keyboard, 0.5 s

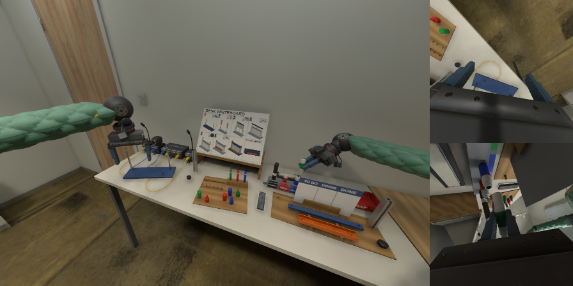R 437 410 588, -81 58 -9, 4 -9 -100, 20. L -335 317 503, 0 100 0, -97 0 -23, 110. Base. Camera 579, 0 43 90, 100 0 0

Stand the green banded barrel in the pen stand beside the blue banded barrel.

R> d48 f62 s10 i3 q4 j3 x6
